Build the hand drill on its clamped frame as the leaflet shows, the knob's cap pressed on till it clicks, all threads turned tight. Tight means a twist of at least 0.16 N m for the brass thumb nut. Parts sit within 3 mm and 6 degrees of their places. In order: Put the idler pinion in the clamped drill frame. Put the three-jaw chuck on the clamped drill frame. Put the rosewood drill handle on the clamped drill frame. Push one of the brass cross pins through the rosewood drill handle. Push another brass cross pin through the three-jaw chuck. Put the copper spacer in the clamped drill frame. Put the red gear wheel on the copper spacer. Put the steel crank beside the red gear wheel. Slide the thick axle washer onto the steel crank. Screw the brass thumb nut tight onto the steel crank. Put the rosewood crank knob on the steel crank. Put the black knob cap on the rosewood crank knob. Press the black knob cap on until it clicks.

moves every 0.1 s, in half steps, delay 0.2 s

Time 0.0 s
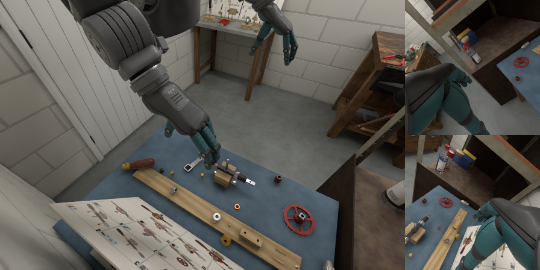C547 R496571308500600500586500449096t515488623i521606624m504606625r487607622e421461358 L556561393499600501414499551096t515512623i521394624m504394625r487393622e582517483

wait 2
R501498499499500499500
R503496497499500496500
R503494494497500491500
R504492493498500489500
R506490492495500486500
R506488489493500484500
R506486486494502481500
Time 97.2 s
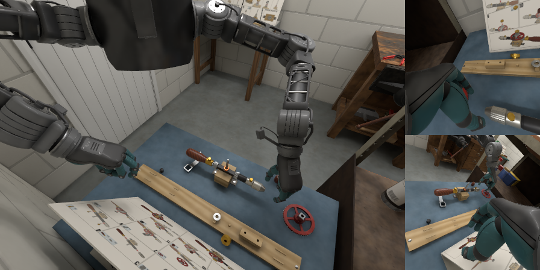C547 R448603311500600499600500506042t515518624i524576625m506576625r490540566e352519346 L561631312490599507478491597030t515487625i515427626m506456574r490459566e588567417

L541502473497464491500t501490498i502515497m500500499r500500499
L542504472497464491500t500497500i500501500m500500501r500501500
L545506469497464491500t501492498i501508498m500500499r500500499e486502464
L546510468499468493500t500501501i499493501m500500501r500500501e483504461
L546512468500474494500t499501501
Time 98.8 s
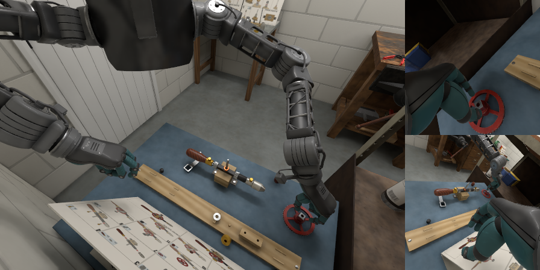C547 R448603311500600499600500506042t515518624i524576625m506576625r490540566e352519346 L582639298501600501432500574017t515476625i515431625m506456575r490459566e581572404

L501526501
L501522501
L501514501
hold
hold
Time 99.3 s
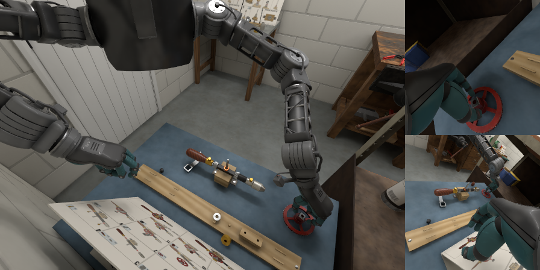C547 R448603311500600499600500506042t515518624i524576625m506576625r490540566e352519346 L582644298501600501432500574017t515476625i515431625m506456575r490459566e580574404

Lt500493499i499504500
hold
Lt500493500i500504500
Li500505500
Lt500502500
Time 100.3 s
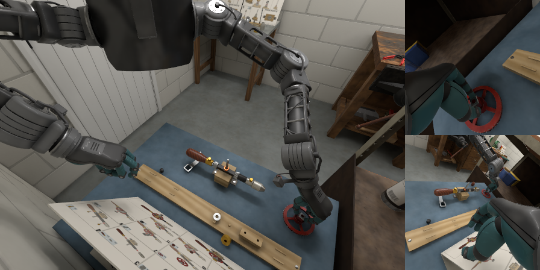C547 R448603311500600499600500506042t515518624i524576625m506576625r490540566e352519346 L582644298501600501432500574008t515471624i515439626m506456574r490459566e580574404

Lt504468487i506529485
Lt504467485i506531483m500500497r500500497
Lt504467485m500500497r500500497
Lm500500497
Li506531483m500500497r500500497
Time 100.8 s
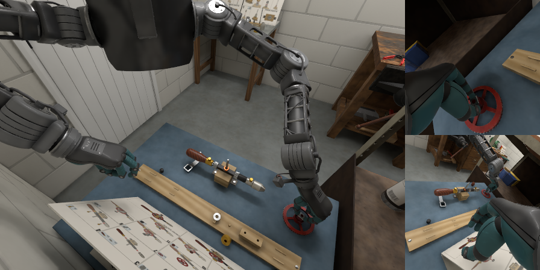C547 R448603311500600499600500506042t515518624i523576625m506576625r490540566e352519346 L582644298501600501432500574004t515468624i516442625m507456571r490459562e580574404

Lm500500497r500500497
hold
L500496500m500500497r500499497
L496482501501502501500
L490462507501504501500m500500497
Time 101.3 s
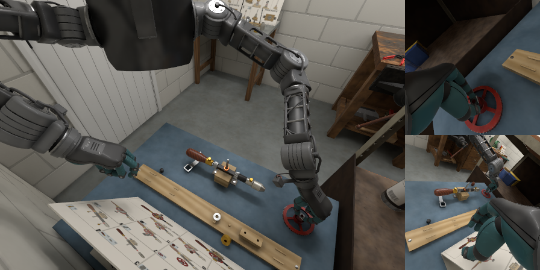C547 R448603311500600499600500506042t515518624i524576625m506576625r490540566e352519346 L582644298501600501432500574004t515468624i516442625m507456567r490459558e580574404

L474438516500512500500r500499499
L456426530500520500500
L441424539500534500500m500499499r500499499e532462546
L432428544500546500500
L428434546501556501500
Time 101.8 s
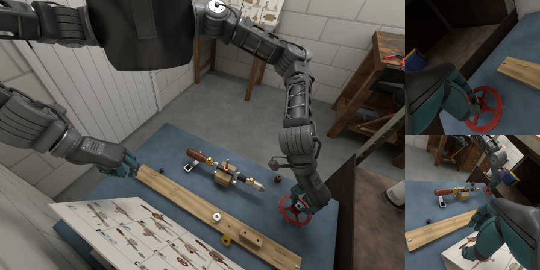C547 R448603311500600499600500506042t515518624i524576625m506576625r490540566e352519346 L575631303500600501441499580004t515468624i516442625m507456564r490458556e583570408

L426440547500562503500
L426446547500566503500
L427452548500566503500
L423454550501564501500
L419458551501564501500
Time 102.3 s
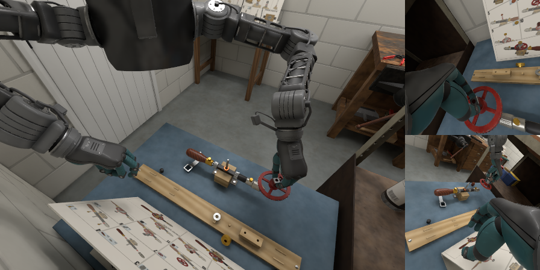C547 R448603311500600499600500506042t515518624i524576625m506576625r490540566e352519346 L554615316500600501495499600004t515468624i516442625m507455563r490457556e590561423

L415464552500560503500
L412474555500554503500
L413490556501542501500e503490506
L422506551501530501500
L446522533501516501500
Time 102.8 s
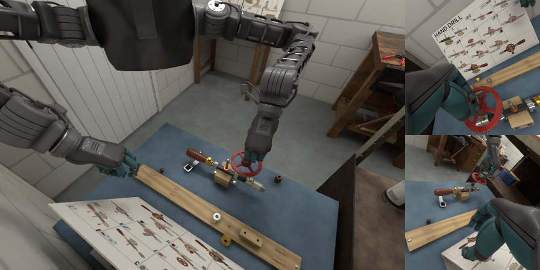C547 R448603311500600499600500506042t515518624i523576625m506576625r490540566e352519346 L532608330500600501542499591004t514468624i516442625m507455563r490457556e592558427

L472532517
L488524505
hold
L500498500499502501500
hold
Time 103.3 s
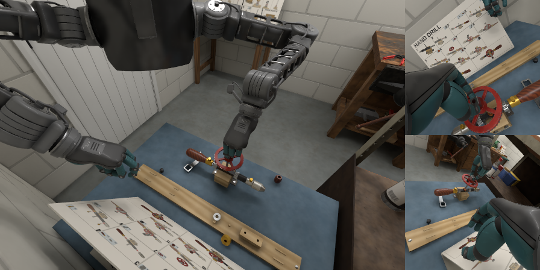C547 R448603311500600499600500506042t515518624i524576625m506576625r490540566e352519346 L525613335499600502548499587004t514468624i516442625m507455563r490457556e592559427

L501498499500500500500
hold
hold
L500498500
hold
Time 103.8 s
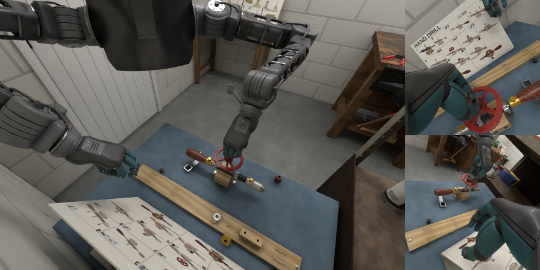C547 R448603311500600499600500506042t515518624i523576625m506576625r490540566e352519346 L525613335499600502549499587004t514468624i516442625m507455563r490457556e592559427

hold
L500500500500498503500
L500502500500496503500
L500506500
L499510499
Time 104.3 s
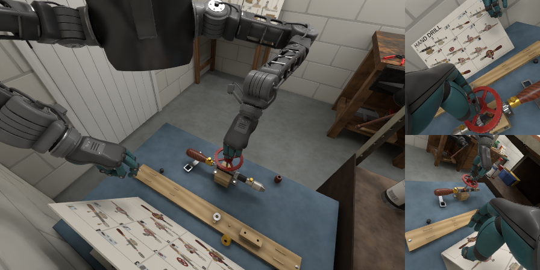C547 R448603311500600499600500506042t515518624i524576625m506576625r490540566e352519346 L525613335498600501548500588004t514468624i516442625m507455563r490457556e592559427

L499512499
L500508500
hold
Lt506467485i506530484
hold
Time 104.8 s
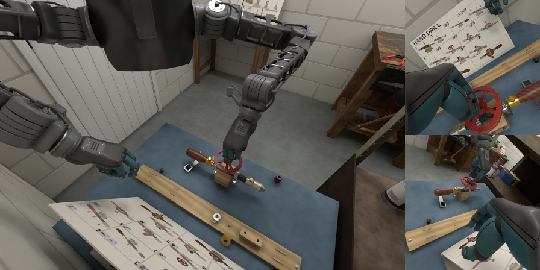C547 R448603311500600499600500506042t515518624i523576625m506576625r490540566e352519346 L525616335498600501547500588004t514468624i516442625m507455563r490457556e591560427

hold
L501512499
L501526499
L500534500
L499532499
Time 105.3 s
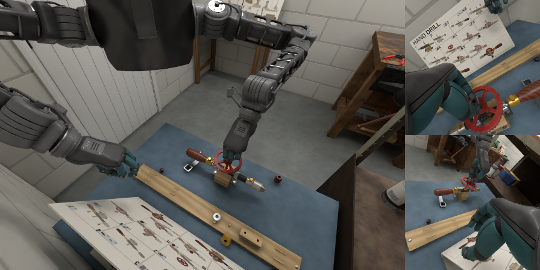C547 R448603311500600499600500506042t515518624i523576625m506576625r490540566e352519346 L525618335498600502547500588004t515468624i516441625m507455563r490457556e591561427

L499532499
L501530499
L501522499
L501512499
L500504500
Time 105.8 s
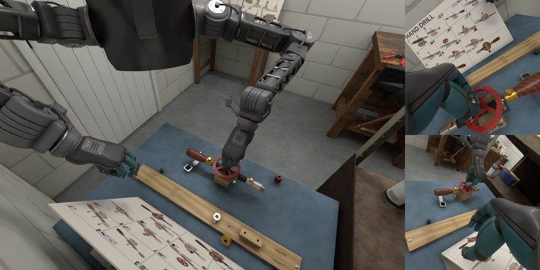C547 R448603311500600499600500506042t515518624i523576625m506576625r490540566e352519346 L525627335498600502547500588005t515468624i516442625m507455563r490457556e591564427

hold
hold
L500502500t502482494i502516494
Lt500501500i500501500
Lt500502500i500498500
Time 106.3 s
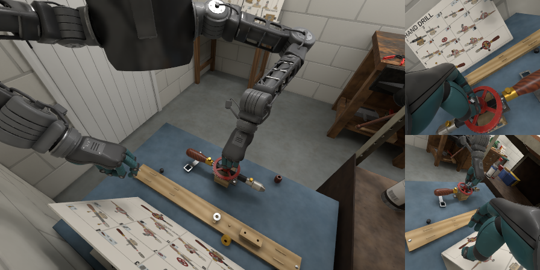C547 R448603311500600499600500506042t515518624i523576625m506576625r490540566e352519346 L525627335498600501547500588005t515468624i516441625m507455563r490457556e591564427

Lt500504500i500496500
Lt500505500i500494500m500500502r500501502
Li499493500m500499504r500501505
Lt500502500i499496500m500500505r500501506
Lm499502508r500501506
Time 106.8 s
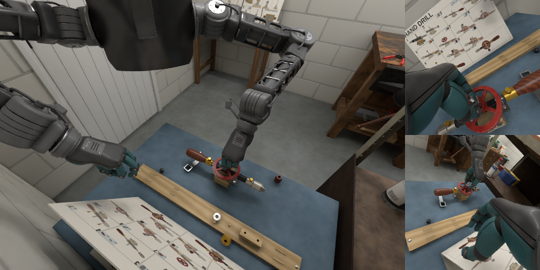C547 R448603311500600499600500506042t515518624i523576625m506576625r490540566e352519346 L525627335498600501547500588014t515474624i516435625m507455565r490458558e591564427

Lm499503505r500501505
Lm500501504r500501504
Lm500500502
hold
Lm500500502
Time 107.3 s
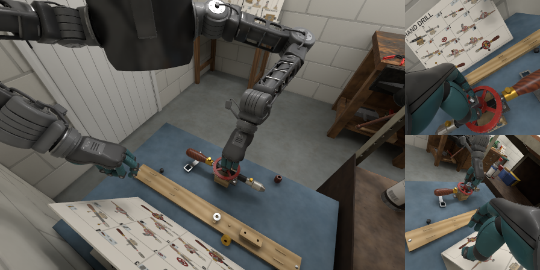C547 R448603311500600499600500506042t515518624i523576625m506576625r490540566e352519346 L525627335498600501547500588014t515474624i515433625m506457573r490460566e591564427

L500490500
L500472500
L483464505
L456470511
L437486515
L441500513
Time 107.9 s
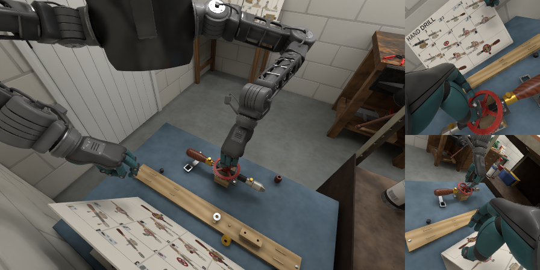C547 R448603311500600499600500506042t515518624i524576625m506576625r490540566e352519346 L521622336498600501547500588014t515474624i515433625m507457574r490460566e591563426

L464506509
L486504505
hold
hold
hold
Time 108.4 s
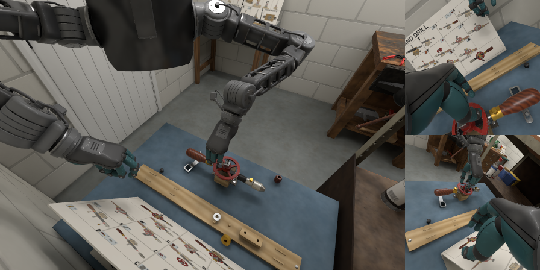C547 R448603311500600499600500506042t515518624i523576625m506576625r490540566e352519346 L512622338498600502547500588014t515474624i515433625m507457574r490460566e589566422

Lt500501501i500498501m500499501
Lt500508502i500488502m499499511
Lt500522502i504475502m498485535
Lt500532499i507468499m497457547
Lt500530497i507475497m499443538
Li506486497m502458518
Lm503475502
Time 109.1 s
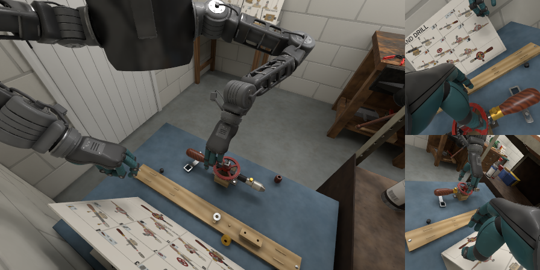C547 R448603311500600499600500506042t515518624i524576625m506576625r490540566e352519346 L513622338498600501547500588079t515504625i521400626m504420623r490460566e589566422

Li501497499m502489499
hold
L489498502501506501500t500499500i500501500m500498499
L471494507500516500500
L457494510500532500500t500489501i500511501m500512500e494498476
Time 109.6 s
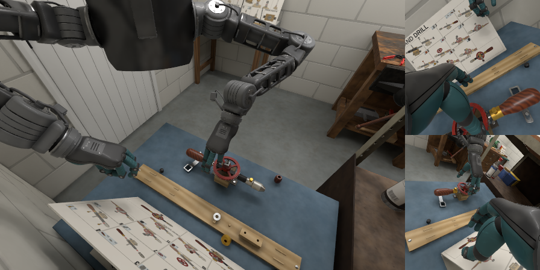C547 R448603311500600499600500506042t515518624i523576625m506576625r490540566e352519346 L512622338497600502549500587096t515512623i524395624m507394625r490460566e589566422

L453498511500550500500t500484501i500515500m500513500e491498470
L457502510500562500500t500485501i500513500m500513500e488504467
L460506510500566500500t500487500i500512500m500512500e487508466
L464510509500566500500t500486500i500514500m500512500e483512461
L470512506500566500500t500487500i500513500m500512500e480512458
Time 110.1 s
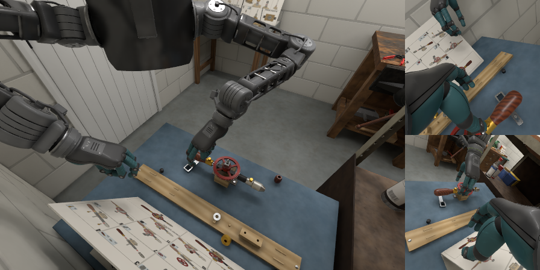C547 R448603311500600499600500506042t515518624i523576625m506576625r490540566e352519346 L502621340498600502578500563071t515496624i524411625m506409625r490460566e587566416

L473516506500566500500t500499500i500501500m500504500e476518457
L476518506499566501500t500492499i500503500m500504500r500500499e472518455
L476522506499566501500t500498500m500504500r500500501e469518452
L480524505499566499500
L481528504499566499500t500494500i500504500m500503500r500500501
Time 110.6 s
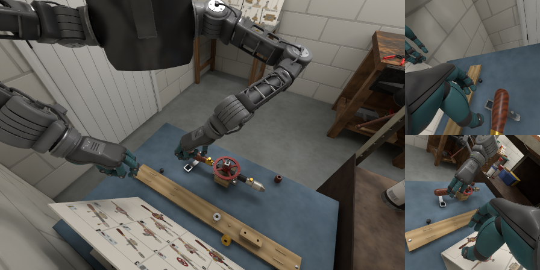C547 R448603311500600499600500506042t515518624i523576625m506576625r490540566e352519346 L494626342499600503600501503044t515481624i524423625m506422625r490460565e580571402

L484530504500566500500t501482496i499509498m500508498r500500497
L486538505500566500500t500495500i500502500m500503500r500500499
L487544504497566500500t500506501i500497501m500499501
L490550501497554500500r500500502
L494550500500534500500r500500501
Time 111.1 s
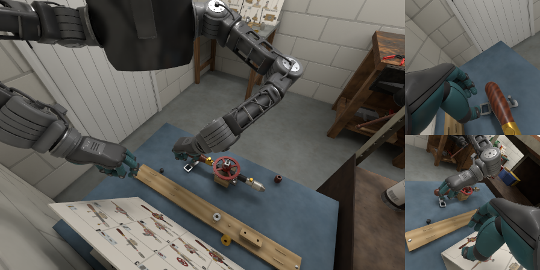C547 R448603311500600499600500506042t515518624i523576625m506576625r490540566e352519346 L490634343500600502587501451028t515472623i523429625m506428624r490460565e571575392

L500540500501516499500e482506487
L501520501e492502494
L501504499499502499500e499498499
L500500500
hold
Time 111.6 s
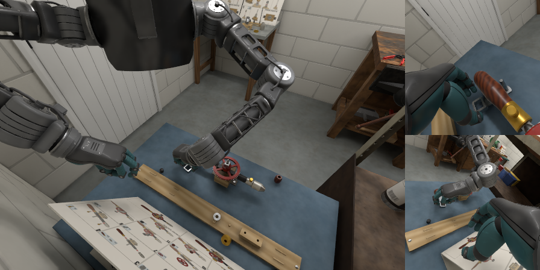C547 R448603311500600499600500506042t515518624i524576625m506576625r490540566e352519346 L490643343500600502574501433041t515481625i523425626m506425626r490460566e564579386

L499506501
L499518501499502501500
L499526501
L500524500
L501516499
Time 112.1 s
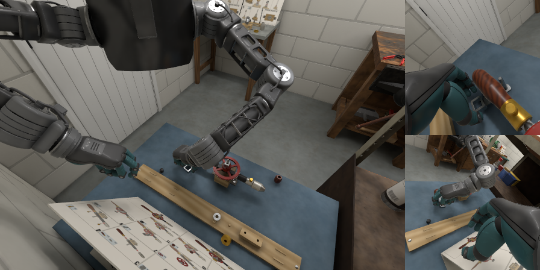C547 R448603311500600499600500506042t515518624i524576625m506576625r490540566e352519346 L489645344500600501573501432041t515481625i523425626m506425626r490460566e564579387

L501508499
hold
hold
Lt500493500i500507500m500506500
hold
Li500507500m500506500
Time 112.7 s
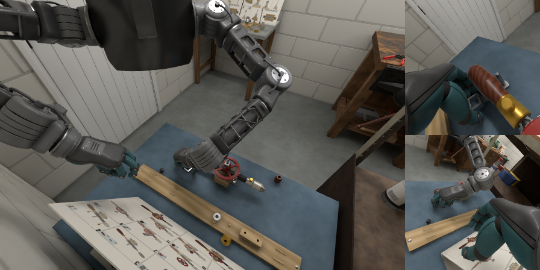C547 R448603311500600499600500506042t515518624i524576625m506576625r490540566e352519346 L489648343500600501573501432040t515481625i523426626m506426626r490460566e563581387

L500502500t500494500i500507500m500506500
Lt500495500i500507500m500506500
Lt500495500i500508500m500506500
L500502500t500495499i500504499m500502499
L500502500499500499500t501487496i499507497m500504497r500500498
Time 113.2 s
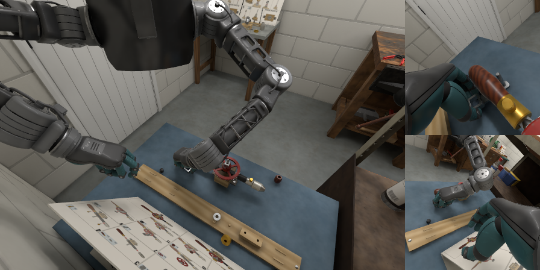C547 R448603311500600499600500506042t515518624i524576625m506576625r490540566e352519346 L489648344500600501573501432025t515474625i524434627m507434626r490460566e563581387

Lt501480494i498509496m499507496r500500497
Lt502479493i498511496m499508496
Lt502480494m499509497r500500497
Lr500500497
hold
Lr500500497
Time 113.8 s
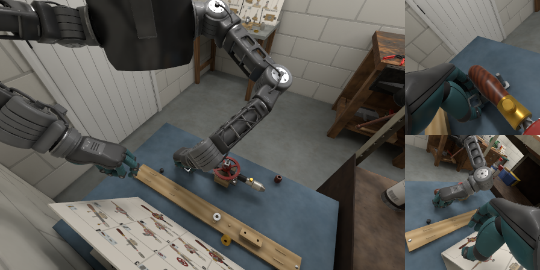C547 R448603311500600499600500506042t515518624i524576625m506576625r490540566e352519346 L489648344500600501573500432023t515472624i524435626m506435625r490460563e563581387

hold
L500498500500498500500
L500496503500496500500r500499498
L496494507500490500500
L488494511500484500500
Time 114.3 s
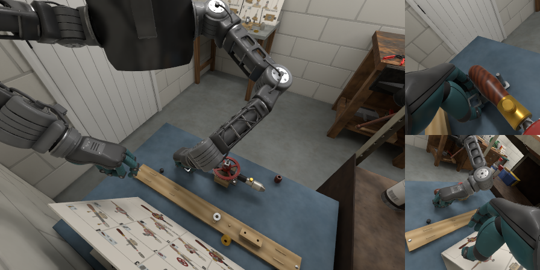C547 R448603311500600499600500506042t515518624i523576625m506576625r490540566e352519346 L489647344500600501574500433023t515473624i524435626m506435625r490459558e563581387

L477494516501478501500r500499499
L468496521501476501500
L458496525500478500500
L452494528500484500500r500499499
L452488528500490500500e496498496
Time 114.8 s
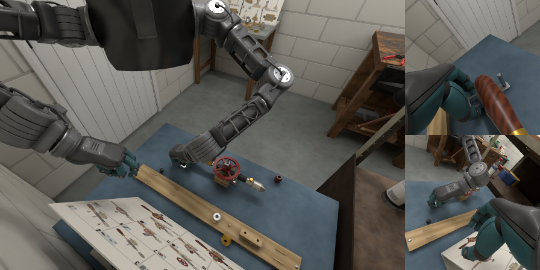C547 R448603311500600499600500506042t515518624i524576625m506576625r490540566e352519346 L483646348500600501585500447023t515473624i524435626m506435625r490458557e566582390

L458478525
L468462519
L478446512501500501500
L494430503
L512420495
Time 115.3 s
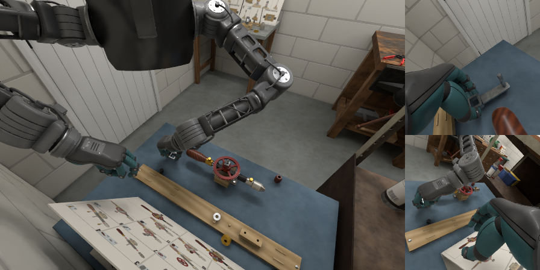C547 R448603311500600499600500506042t515518624i523576625m506576625r490540566e352519346 L473639354500600501587500451023t515473624i524435626m506435625r490457556e565581388

L532416487
L552422479500500500500e529458508
L573434470e535458517
L590446465e537464525
L600462464e534474531
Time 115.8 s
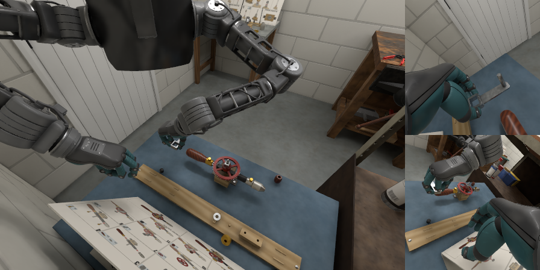C547 R448603311500600499600500506042t515518624i524576625m506576625r490540566e352519346 L483619350500600501587501451023t515473624i523435626m506435625r490457556e571571390

L603476464e530478529
L603490464
L603500464
L595508467
L582514470
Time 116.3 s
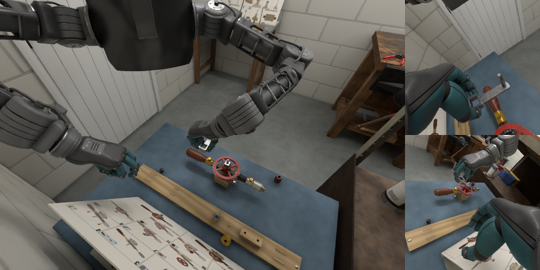C547 R448603311500600499600500506042t515518624i524576625m506576625r490540566e352519346 L507613341499600501587501451023t515473624i523435626m506435625r490457556e578567396

L563516477
L544518483
L524516488
hold
hold
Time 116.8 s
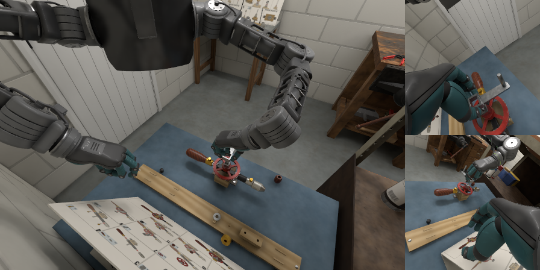C547 R448603311500600499600500506042t515518624i524576625m506576625r490540566e352519346 L524618335499600501587501451023t515473624i523435626m506435625r490457556e580567399

hold
hold
L500500500504500496500
L500502500509498495500
L499510499507498496500
L499516499503500497500
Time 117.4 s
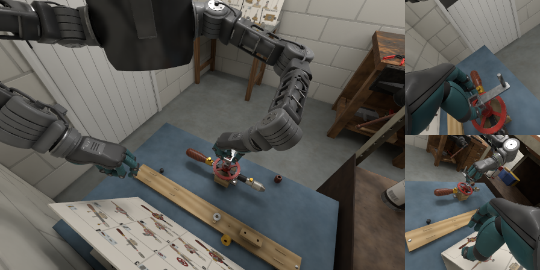C547 R448603311500600499600500506042t515518624i524576625m506576625r490540566e352519346 L524618335501600503587500451023t515473624i523435626m506435625r490457556e579567398

L500520500
L500520500e499500499
L500516500
L500510500
L500508500
